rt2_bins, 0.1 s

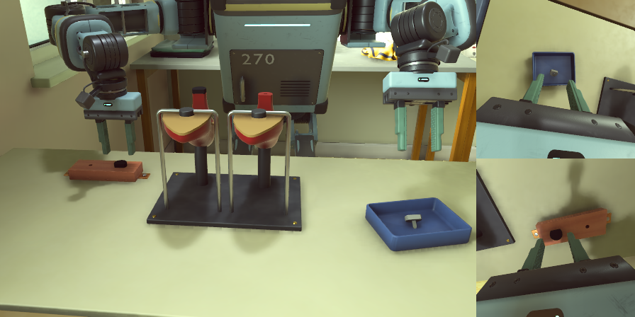R 519 -344 67, 0 0 -100, -4 -100 0, 46. L 665 239 144, 49 -1 -87, -1 -100 0, 46. Base. Camera 1387 -18 436, -91 -7 -41, -7 100 -1

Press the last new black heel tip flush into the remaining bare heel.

0 128 128 126 128 128 128 149 128 128 128 128 128 128 149 128 128 128
